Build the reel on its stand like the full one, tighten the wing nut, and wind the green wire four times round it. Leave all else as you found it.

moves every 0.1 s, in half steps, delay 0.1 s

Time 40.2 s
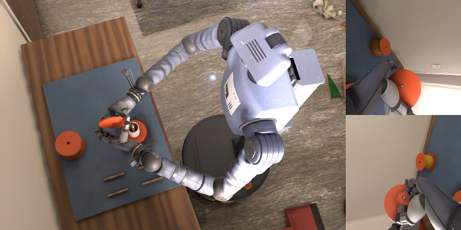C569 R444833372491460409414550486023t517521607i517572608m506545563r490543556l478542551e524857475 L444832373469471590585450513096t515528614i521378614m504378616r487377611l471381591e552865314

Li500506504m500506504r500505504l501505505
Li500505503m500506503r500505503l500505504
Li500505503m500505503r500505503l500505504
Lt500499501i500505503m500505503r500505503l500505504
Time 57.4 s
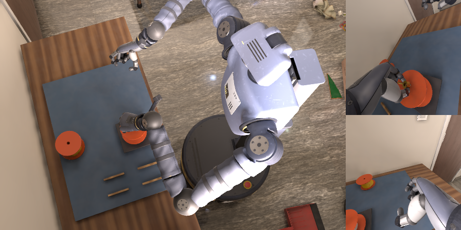C569 R450842436480579442405500532032t516515608i516579609m506544574r490541566l478539559e531806521 L460859378500600500591500459009t516470624i516438625m506455563r489457556l478458551e515827295

L497506499500534500500
L496502497500534500500t500488497i501508498
L497502499500534500500
L497502499500532500500
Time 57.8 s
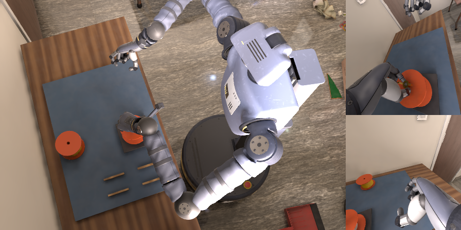C569 R450842436480579442405500532032t516515608i516579609m506544574r490541566l478539559e531806521 L460860378500600500578500437009t518470624i516438625m506455563r489457556l478458551e515825292

L497502499500520500500t497489497
hold
L497500499500502500500
hold
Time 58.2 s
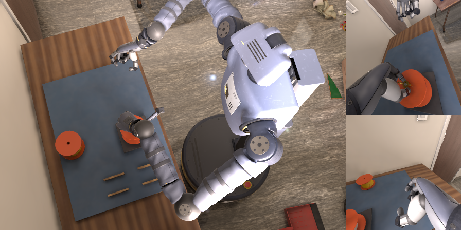C569 R450842436480579442405500532032t516515608i516579609m506544574r490541566l478539559e531806521 L460860378500600500572500430009t517470624i516438625m506455563r489457556l478458551e515824291

hold
hold
Rt514508503i500507502m500500507r500499501
Rt539526501i501529506m498510532r500497515l501498505
Rt551547490i504547501m497553551r496523547l497507529
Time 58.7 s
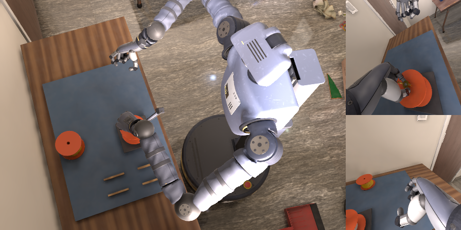C569 R450842436480579442405500532030t523518610i516583610m506543578r490540567l478539559e531806521 L460860378500600500572500430009t517470624i516438625m506455563r489457556l478458551e515824291

Rt540562474i508550490m498597529r493575549l487543544
Rt509564466i508533487m500599496r492605514l479579524
Rt493546471i507515489l481573500
Rt486525484i504507494m501512491r500529486l496545483
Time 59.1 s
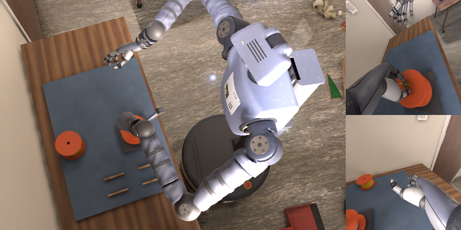C569 R450842436480579442405500532038t571587583i524638603m504643613r482624614l461594604e531806521 L460860378500600500572500430009t517470624i516438625m506455563r489457556l478458551e515824291

Rt491505499i499493507m500494504r501503497l501510492
Rt494487511i491464524m499457519r502474515l502497502
Rt488472515i490430528m500414501r504432511l506460515
Rt477459509i494421515m502407467r506408477l514428496
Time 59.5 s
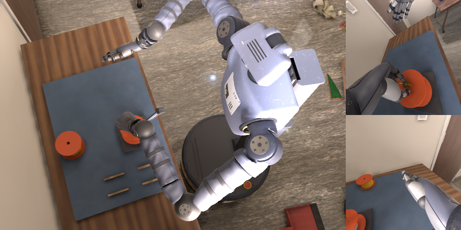C569 R450842436480579442405500532013t557595582i520620617m504624621r484625613l460615592e531806521 L460860378500600500572500430009t517470624i516438625m506455563r489457556l478458551e515824291

Rt468457496i499445503m503439450r506429451l516430468
Rt475468494r503469454l507459457
Ri501492498r501495479l505490474
Rt494494498m500499496r500499493l504500491
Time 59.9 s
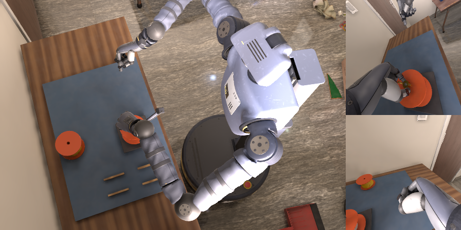C569 R450842436480579442405500532000t526549583i516554626m506544576r490540571l476538565e531806521 L460860378500600500572500430009t517470624i516438625m506455563r489457556l478458551e515824291

Rt497497498i501495499r500500496l501500496 Lt498492498i501507498
Ri500496499 Lt499497499i500502499
Ri500496499 Lt500501500i500499500
Ri500499500 Lt500502500i500498500
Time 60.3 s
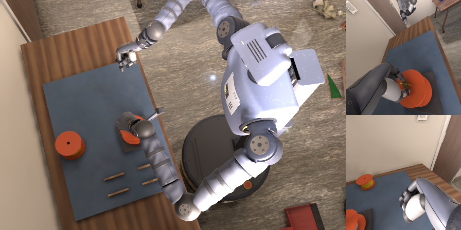C569 R450842436480579442405500532000t522545581i517548625m506543574r490540566l478538560e531806521 L460860378500600500572500430010t517471625i516437625m506455563r489457556l478458551e515824291

L497502499t500503500i500496500
Lt500504500i500495500
Lt499508500i500492501m500501505r500502503l501502502
Lm500502507r500501503l500501503
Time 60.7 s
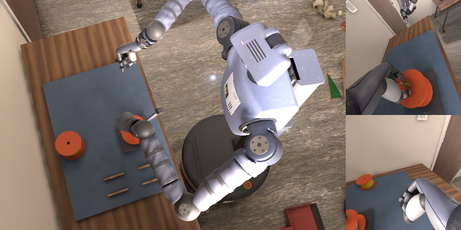C569 R450842436480579442405500532000t521544581i517547624m506543574r490540566l478538559e531806521 L460860378500600500572500430016t517475625i516433625m506455563r489457556l478458551e515824291

Lt499504500i500495501m500502508r500502507l501502506
Lt499501500m500500506l500501504
Lm500499504r500500504
Lr500500502l500500502
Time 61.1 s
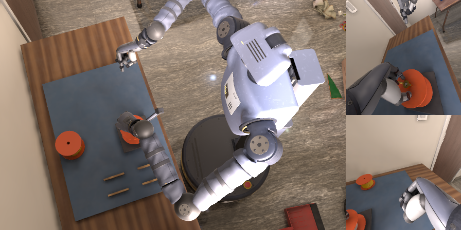C569 R450842436480579442405500532000t521544581i517547624m506543574r490540566l478538559e531806521 L460860378500600500572500430023t516480625i516427626m506457572r490459563l478461557e515824291

Lr500500502
Lm500500501
L500496500l501500501
L502482499r500501501l501500501
L502466499
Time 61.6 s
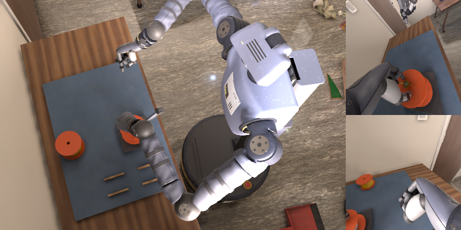C569 R450842436480579442405500532000t521544581i517547624m506543574r490540566l478538559e531806521 L460860378500600500572500430024t515480625i516426626m506456574r490459565l478461559e515824291

L500448500r500500501
L499436498502498499500
L502442495505492497500e492472493
L503462492508486498500e500480487
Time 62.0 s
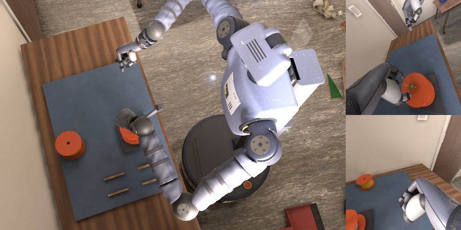C569 R450842436480579442405500532000t521544581i517547624m506543574r490540566l478538559e531806521 L460848378500600501573501431024t515480625i516426626m506456574r490460566l479461559e513818290

L504484489512478496500e511502486
L505500484516474496500
L506510481518472496500
R500500496 L507512483518470496500
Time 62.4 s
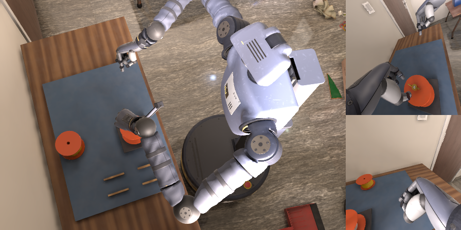C569 R450842436480579442405500532000t521544581i517547624m506543574r490540566l478538559e531806521 L461845375501599511583505445024t515480625i516426626m506456574r490460566l479461559e517821287

R503502479505498502500 L507514483518468496500
R506504459511492504500 L505514484518468496500
R509508433515488508500 L505514484518470496500
R510512412519484511500 L507514483518470496500
